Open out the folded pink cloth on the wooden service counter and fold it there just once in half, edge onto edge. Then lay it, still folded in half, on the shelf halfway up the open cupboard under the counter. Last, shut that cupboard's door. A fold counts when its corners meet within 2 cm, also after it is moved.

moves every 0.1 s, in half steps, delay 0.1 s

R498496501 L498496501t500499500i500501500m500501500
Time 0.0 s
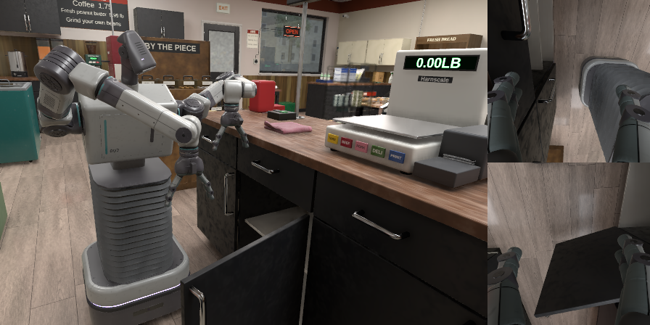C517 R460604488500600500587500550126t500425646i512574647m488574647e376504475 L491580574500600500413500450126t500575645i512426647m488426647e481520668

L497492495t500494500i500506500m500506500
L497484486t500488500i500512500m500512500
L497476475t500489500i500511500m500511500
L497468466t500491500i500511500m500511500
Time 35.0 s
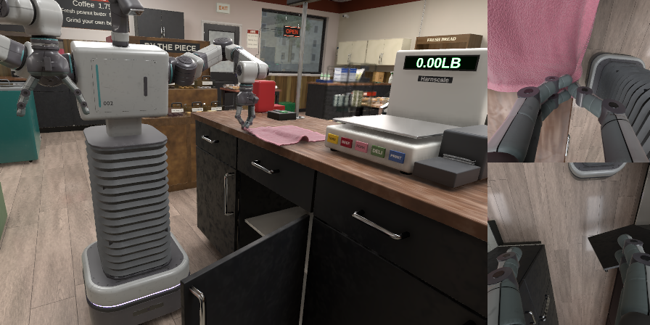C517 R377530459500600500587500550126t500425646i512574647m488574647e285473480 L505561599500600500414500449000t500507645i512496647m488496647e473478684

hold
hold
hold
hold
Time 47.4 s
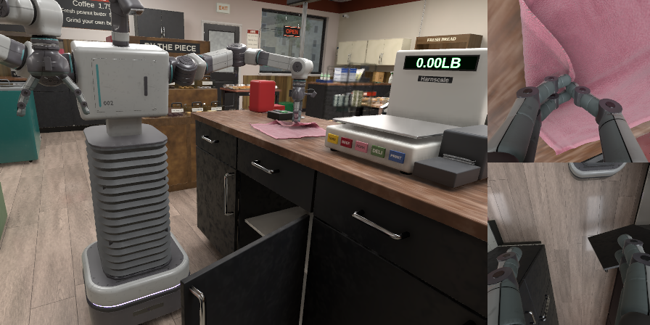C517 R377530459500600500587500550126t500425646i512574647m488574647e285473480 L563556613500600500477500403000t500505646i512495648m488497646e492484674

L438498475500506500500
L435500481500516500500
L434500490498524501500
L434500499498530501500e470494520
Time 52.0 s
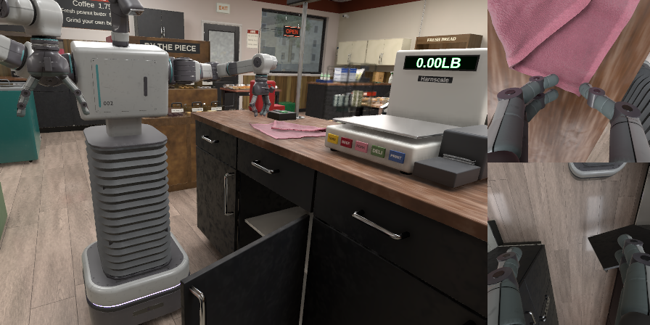C517 R377530459500600500587500550126t500425646i512574647m488574647e285473480 L525552628500600500428500431028t500523646i512478646m488478646e460507695

L526496464500464500500e551494482
L526494464499464498500e550494480
L526494464501466497500e546494481
L526494466499466498500e546496480
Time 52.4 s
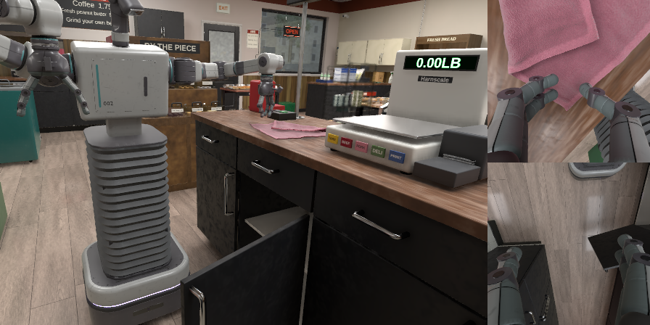C517 R377530459500600500587500550126t500425646i512574647m488574647e285473480 L531551620500600500448500414028t500523646i512478647m488478646e470506691

L526496464500466500500e547496477
L526494464500464500500e548496474
L524494465500466500500
L525492467499468498500
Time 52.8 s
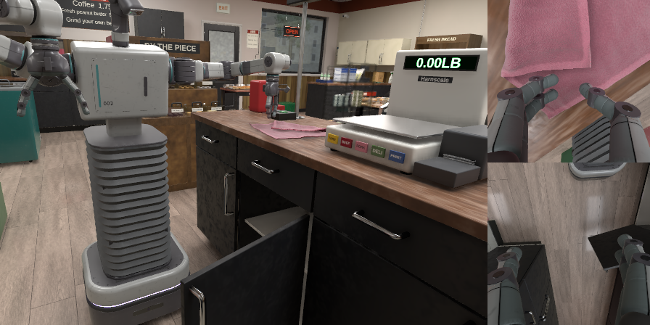C517 R377530459500600500587500550126t500425646i512574647m488574647e285473480 L536551613499600500471500404028t500523646i512478647m488478646e479505686

L521494473499472498500
L513496479500478500500
L506496489500488500500
hold
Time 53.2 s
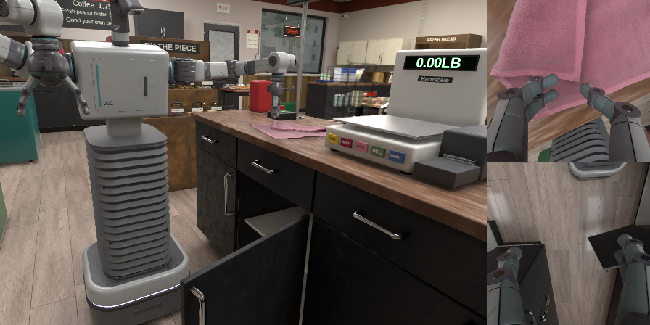C517 R377530459500600500587500550126t500425646i512574647m488574647e285473480 L540551608499600500487500401028t500523646i512478647m488478646e485504683

L498496501499498498500
hold
hold
L498500501
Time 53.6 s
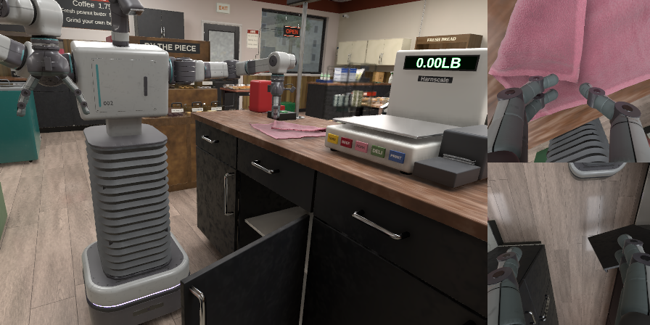C517 R377530460500600500587500550126t500425646i512574647m488574647e285473480 L540551608500600500488500401028t500523646i512478647m488478646e485504683

L501514497500504500500
L501530493500506500500
L501534493e508506494
L500532496500504500500
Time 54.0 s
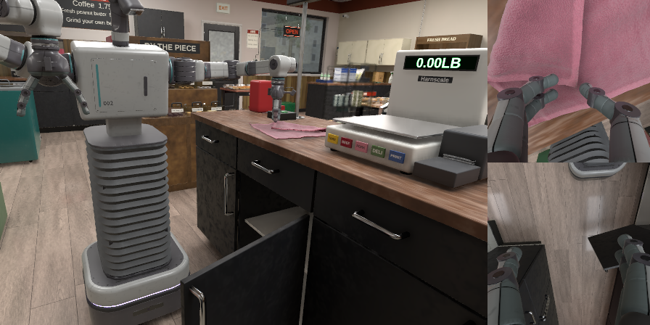C517 R377530459500600500587500550126t500425646i512574647m488574647e285473480 L541556607500600500485500401028t500523646i512478647m488478646e485504682

L501526497
L497522499
L497518499
L498516501
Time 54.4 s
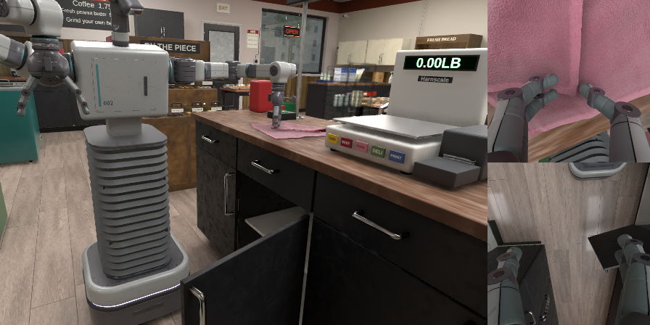C517 R377530459500600500587500550126t500425646i512574647m488574647e285473480 L541562606500600500484500401028t500523646i512478647m488478646e486504682

L498510501
hold
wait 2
Lt500495500i500505500m500504500
L496498502
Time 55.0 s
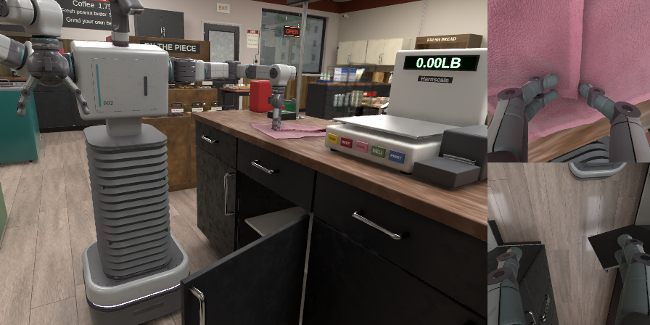C517 R377530459500600500587500550126t500425646i512574647m488574647e285473480 L541563606500600500484500401028t500523646i512478647m488478646e486504682

Lt500495500i500505500m500504500
L498498501t500495500i500505500m500504500
Lt500495500i500505500m500504500
Lt500495500i500505500m500504500
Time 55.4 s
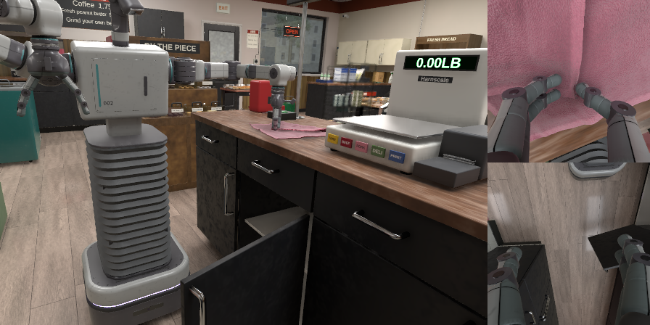C517 R377530459500600500587500550126t500425646i512574647m488574647e285473480 L541564606500600500484500401016t500517646i512484647m488482646e486504682

Lt500495500i500506500m500505500
Lt500495500i500506500m500505500
Lt500495500i500506500m500505500
Lt500494500i500506499m500505500
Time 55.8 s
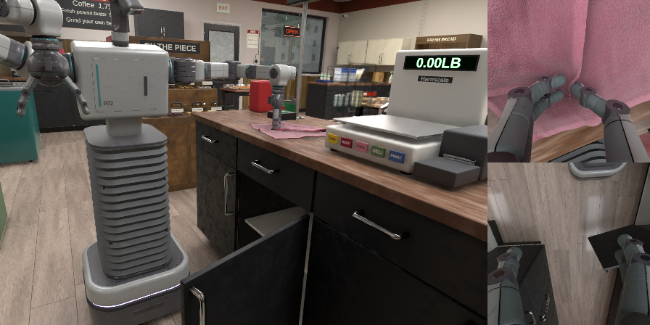C517 R377530459500600500587500550126t500425646i512574647m488574647e285473480 L541564606500600500484500401005t500511646i512489647m488487647e486504682

Lt500494500i500507499m500505500
Lt500494500m500505500
Lt500493499i500506499m500506499
Lt500498498i500507499m500507499
Lt500498498m500507499
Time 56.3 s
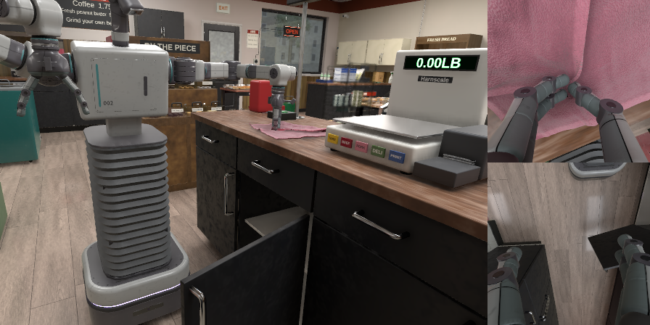C517 R377530459500600500587500550126t500425646i512574647m488574647e285473480 L541563606500600500484500401000t500508647i512493648m488492648e486504682

Li500503498m500508499
Lt500493497i500505497m500504498
Lt500486494i500510496m500508496
L496496502t500480490i500514493m500513493
L493486503t500479489i500516492m500515492
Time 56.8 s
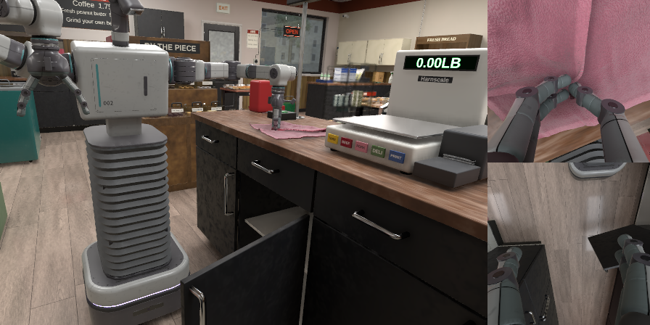C517 R377530459500600500587500550126t500425646i512574647m488574647e285473480 L541563606500600500484500401000t500507646i512495647m488494647e486504682

L487474506
L484468509
L486470508m500514493e492506506
L489480505
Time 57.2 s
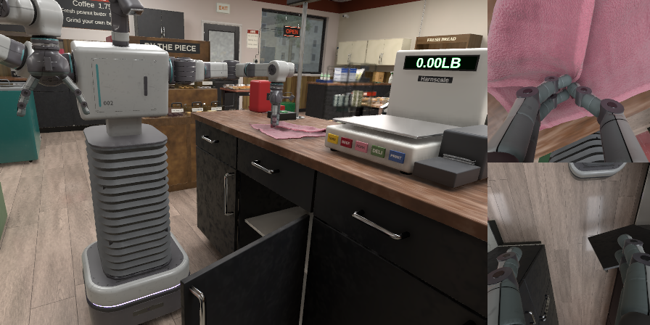C517 R377530459500600500587500550126t500425646i512574647m488574647e285473480 L539558608500600500484500401000t500507646i512496647m488494647e483504684

hold
hold
hold
hold
L487496510500512500500
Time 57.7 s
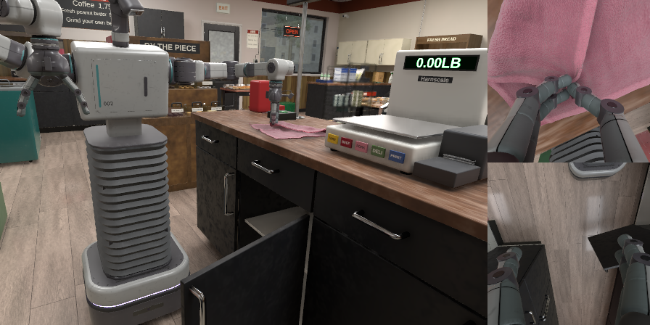C517 R377530459500600500587500550126t500425646i512574647m488574647e285473480 L539558608500600500484500401000t500507646i512496647m488494647e483505684

L475496518500524500500
L463496525500534500500
L461496526500536500500
L460496529500538500500e463506521
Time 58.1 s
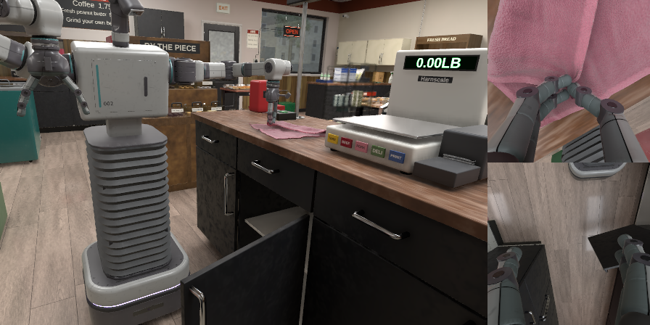C517 R377530459500600500587500550126t500425646i512574647m488574647e285473480 L534558611500600500467500406000t500507646i512496647m488494647e477504688

L463496530500538500500
L464496532500538500500
L466498533500536500500
L468498532500536500500
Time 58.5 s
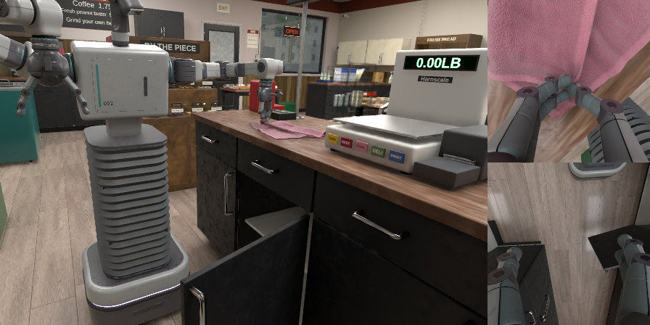C517 R377530459500600500587500550126t500425646i512574647m488574647e285473480 L526557617500600500443500418000t500507646i512496647m488494647e468505692

L470500535501538502500e457506517
L472500536501538502500e455510518
L473500538500538500500e454508514
L476500539500538500500e452502515
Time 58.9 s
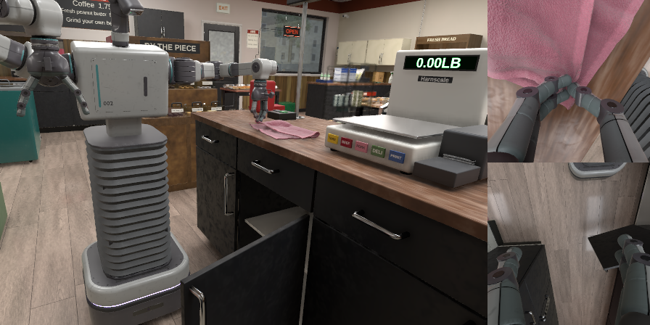C517 R377530459500600500587500550126t500425646i512574647m488574647e285473480 L521558624500600500423500436000t500506646i512496647m488495647e458506695

L476500539500538500500e455502512
L480500533500532500500e460504509
L484498527500526500500e473548503
L487498521500518500500e488590492
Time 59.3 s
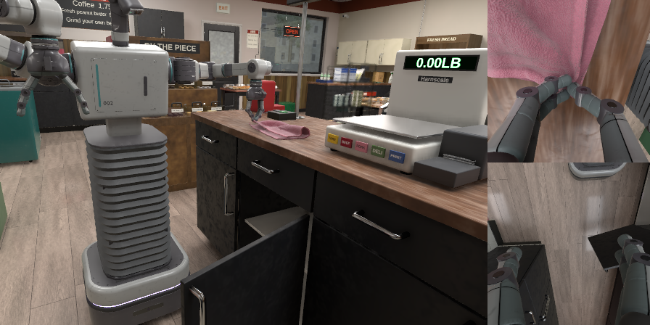C517 R376530459500600500587500550126t500425646i512574647m488574647e285473480 L516559632500600500410500457000t500506646i512496647m488495647e449510697

L494498511500510500500e497570493
Le503524497
hold
hold
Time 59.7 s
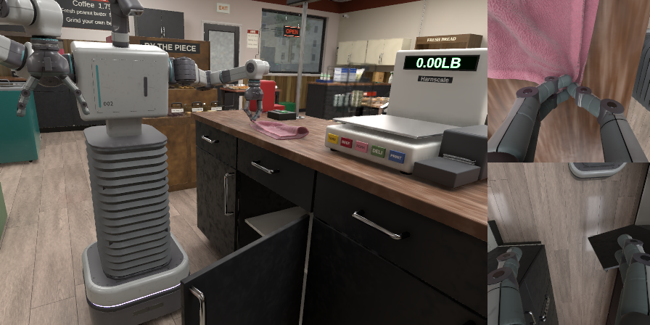C517 R377530459500600500587500550126t500425646i512574647m488574647e285473480 L516559633500600500407500463000t500506646i512496647m488495647e448519696

L496498502
L494500496
L490504487500502500500e502488504
L486508482500506500500e503478503
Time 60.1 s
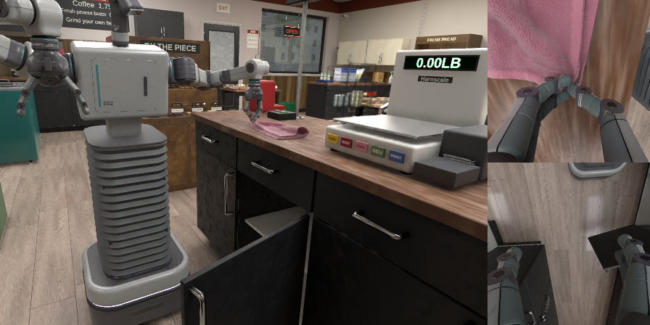C517 R377530459500600500587500550126t500425646i512574647m488574647e285473480 L515559633500600500407500463000t500506646i512496647m488495647e449518697

L485508481500506500500e505476502
L486506484500504500500e506484499
hold
L497498499
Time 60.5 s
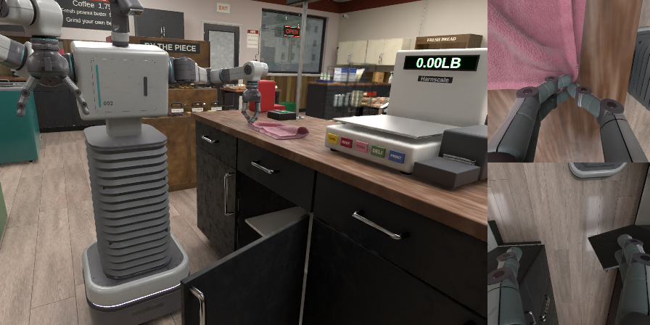C517 R377530459500600500587500550126t500425646i512574647m488574647e285473480 L513561629500600500406500466000t500506646i512496647m488495647e449515697

hold
hold
hold
hold
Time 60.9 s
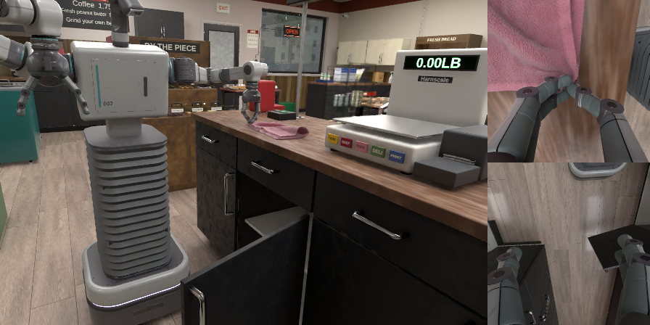C517 R377530459500600500587500550126t500425646i512574647m488574647e285473480 L513561629500600500406500466000t500506646i512496647m488495647e449515697

L500500500
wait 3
Lt500484491i500513493m500512494
Lt500495496i500502497m500502497
Lt500508499i500491499m500491499
Lt500512500i500487500m500488500
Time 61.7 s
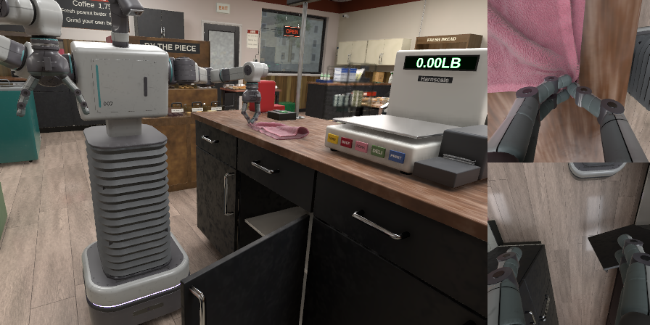C517 R377530459500600500587500550126t500425646i512574647m488574647e285473480 L513561629500600500406500466000t500507645i512495646m488493646e449515697

Lt500513501i500486501m500488501
Lt500508501i500492501m500493501
Lt500503500i500497500m500498500
hold
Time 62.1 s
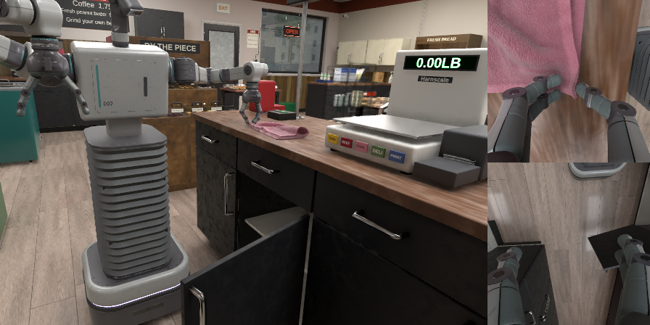C517 R377530459500600500587500550126t500425646i512574647m488574647e285473480 L513561629500600500406500466020t500519646i512482647m488482646e449515697

Lt500499500
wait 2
L502478495t500504500i500496500m500496500
L506460489e525472497
L514454472i500497500e544456496
L522460455
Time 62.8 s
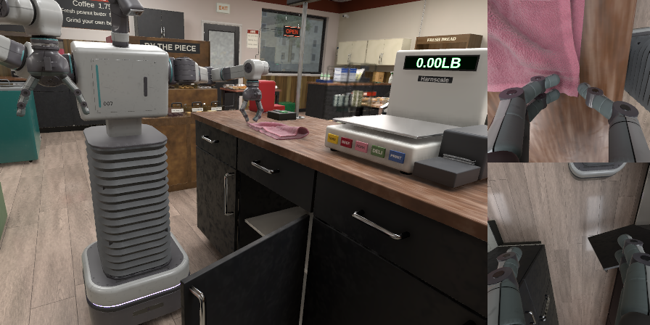C517 R377530459500600500587500550126t500425646i512574647m488574647e285473480 L514556627500600500406500466026t500522646i512479647m488479646e454510696

L533474432
L542488418e607490461
L546494407e613492449
L546494407499498498500e607492441
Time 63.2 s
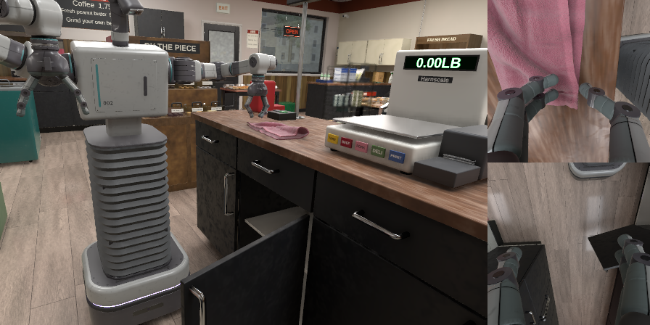C517 R377530459500600500587500550126t500425646i512574647m488574647e285473480 L522552612500600500406500466028t500523646i512478647m488478647e474506689

L545494410e597494439
L544492408e594494431
L545494410e587492426
L545494410e582498419
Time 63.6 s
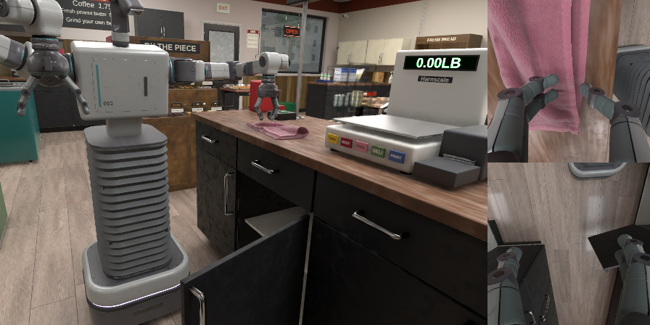C517 R377530459500600500587500550126t500425646i512574647m488574647e285473480 L532552593500600500406500465028t500523646i512478647m488478647e494505675

L543494411500498500500
L540492414
L531494433
L521494453
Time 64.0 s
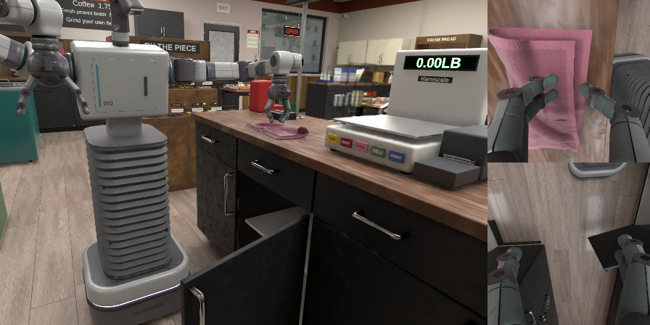C517 R377530459500600500587500550126t500425646i512574647m488574647e285473480 L541551575499600501407500464028t500523646i512478647m488478647e507504659

L508496479
hold
L498496501
hold
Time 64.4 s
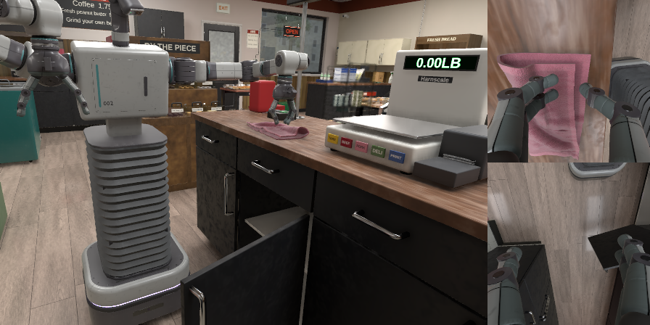C517 R377530459500600500587500550126t500425646i512574647m488574647e285473480 L543551570500600500407500464028t500523646i512478647m488478647e508504657

L498500501
L496514502500498500500
L496530502500496500500
L497536503
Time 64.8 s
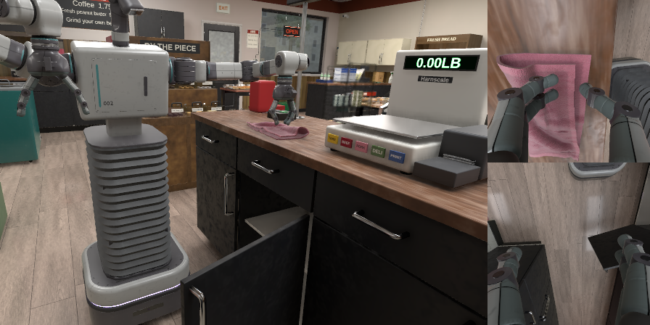C517 R377530459500600500587500550126t500425646i512574647m488574647e285473480 L543553570500600500407500464028t500523646i512478647m488478647e508504657

L497532503499498498500
L496526502
L496522502
L496518502
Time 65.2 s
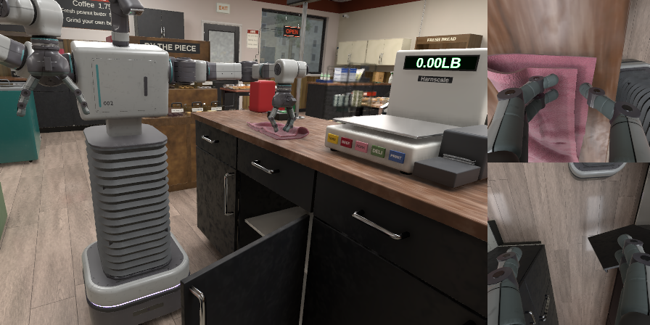C517 R377530459500600500587500550126t500425646i512574647m488574647e285473480 L543560570500600500407500462028t500523646i512478647m488478647e508504658

L496516502
L497508499
hold
hold
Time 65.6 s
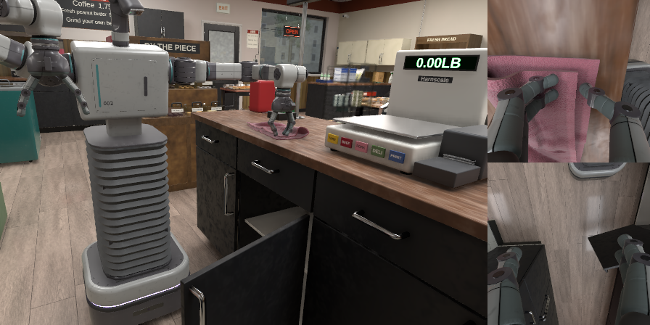C517 R377530459500600500587500550126t500425646i512574647m488574647e285473480 L543563570500600500407500462028t500523646i512478647m488478647e508505658

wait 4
L496496502
hold
hold
hold
L498498501t500494500i500505500m500505500
L498500501
Lt500494500i500505500m500505500
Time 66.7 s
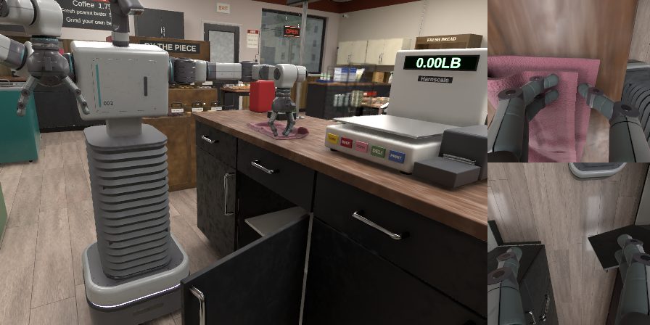C517 R377530459500600500587500550126t500425646i512574647m488574647e285473480 L543564570500600500407500462021t500519646i512481647m488481647e508505658

Lt500494500i500505500m500505500
Lt500494500i500505500m500505500
Lt500494500i500505500m500505500
Lt500494500i500505500m500505500
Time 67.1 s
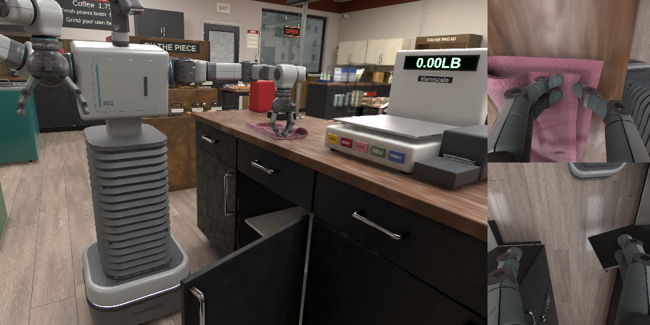C517 R377530459500600500587500550126t500425646i512574647m488574647e285473480 L543564571500600500407500462009t500512646i512486647m488486647e508505658

Lt500494500i500506500m500505500
Lt500494500i500506500m500506500
Lt500494499i500506499m500506499
Lt500493499i500507499m500506499
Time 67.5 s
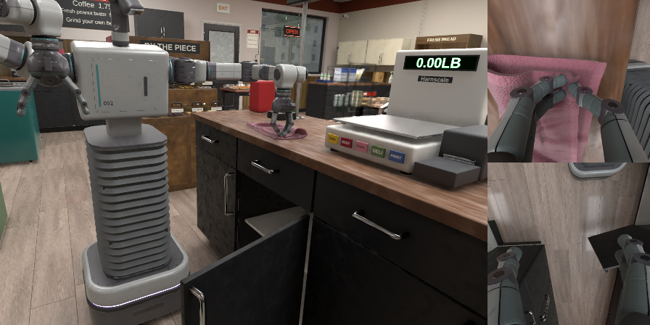C517 R377530459500600500587500550126t500425646i512574647m488574647e285473480 L543564571500600500407500462000t500507646i512491647m488491647e508505658

Li500507499m500507499
Lt500498499
Li500502499m500508499
Lt500491496i500506497m500506497
Lt500485494i500510496m500509496
L496496500t500482491i500513494m500511493
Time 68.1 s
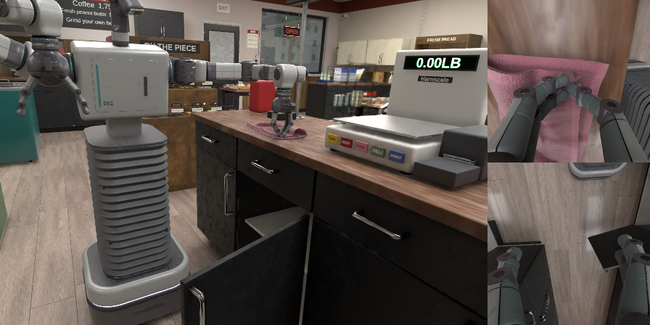C517 R377530459500600500587500550126t500425646i512574647m488574647e285473480 L543564571500600500407500462000t500507647i512493647m488493648e508505658

L494488496m500512494
L490480492
L487478486t500490495
L486480484
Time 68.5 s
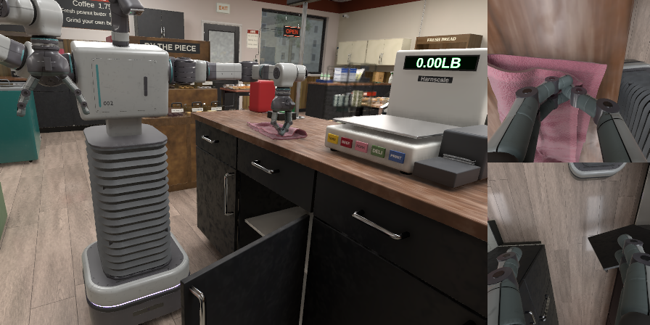C517 R377530459500600500587500550126t500425646i512574647m488574647e285473480 L542561569500600500407500463000t500499643i512497646m488496646e508504657

L486488482
L484496483500502500500
L483502481500504500500
L486502484t500503501i500501500m500501500
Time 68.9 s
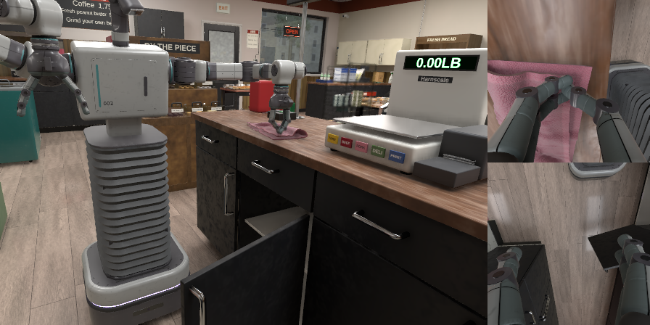C517 R377530459500600500587500550126t500425646i512574647m488574647e285473480 L539560565500600500407500463000t500499644i512497646m488496646e510505655

L489500490
L495498498i500501500m500501500
Lt500502501i500500499m500500499
Lt500504501i500499500m500499500
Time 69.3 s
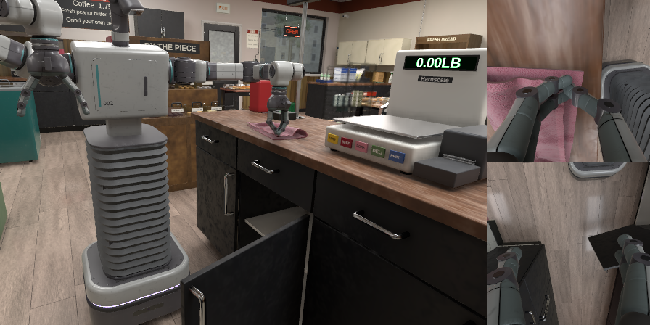C517 R377530459500600500587500550126t500425646i512574647m488574647e285473480 L538561564500600500407500464000t500501644i512497646m488496646e510505654

hold
Lt500503500
Lt500502500
hold
L498492501
L500478504t500508501i500494501m500494500
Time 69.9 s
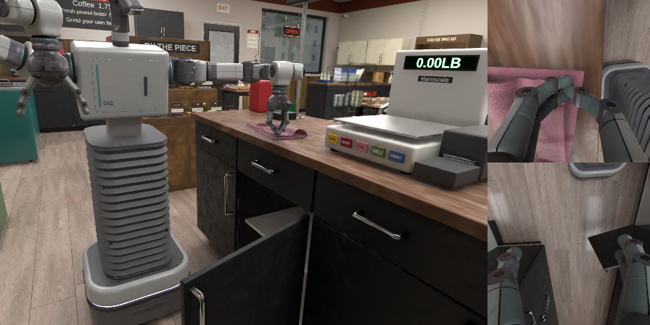C517 R377530459500600500587500550126t500425646i512574647m488574647e285473480 L538561564500600500407500464000t500502643i512497646m488496646e510505654

L500462511500498500500t500517502i500485502m500486501
L504456518500486500500t500522502i500480501m500482501
L505458522500476500500
L505466520500472500500t500508500
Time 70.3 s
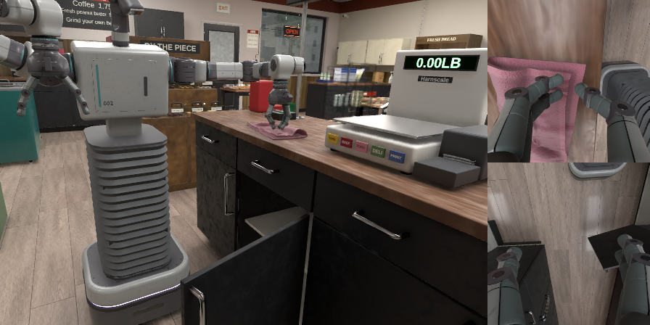C517 R377530459500600500587500550126t500425646i512574647m488574647e285473480 L539553567500600500410500456025t500522645i512480647m488480647e509504655

L503478516500470500500t500502500i500497500
L501488508500464500500
L500494504500454500500
L498496501500438500500
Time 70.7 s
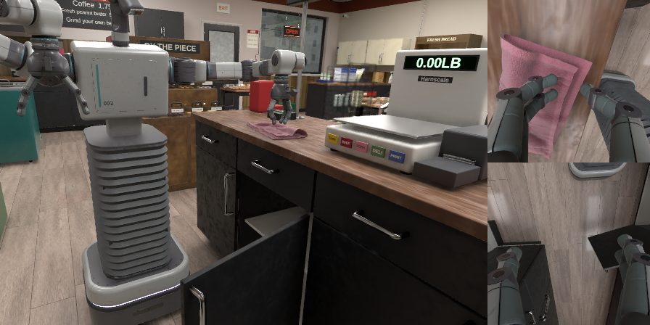C517 R377530459500600500587500550126t500425646i512574647m488574647e285473480 L540551569500600500424500435030t500524645i512477647m488477647e509504657

L496496502500426500500t500499500i500501500m500501500
L496498502500422500500
L496496502500420500500
L498496501500420500500e505506496
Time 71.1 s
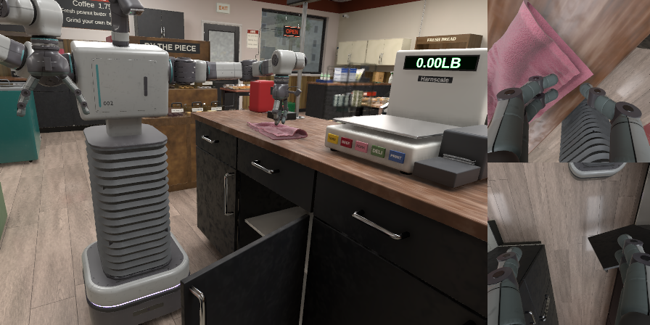C517 R377530459500600500587500550126t500425646i512574647m488574647e285473480 L540551569500600500470500405028t500524645i512478647m488478647e508504657

L498498501500420500500
L498498501502420499500
L497494499500420500500
L496496502499420498500
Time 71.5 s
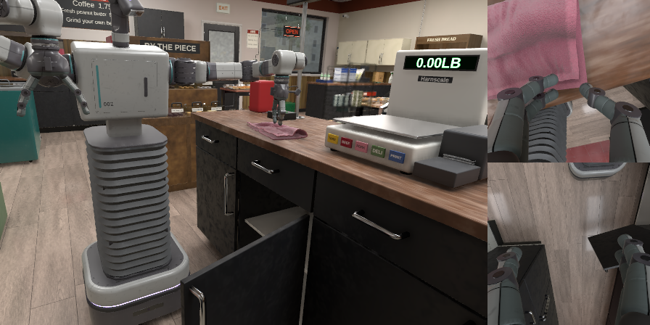C517 R377530459500600500587500550126t500425646i512574647m488574647e285474480 L540551568500600500526500404028t500523645i512478647m488478647e509504656

L496498502499418498500
L496496502500418500500
L498496501500420500500
L498498501500420500500
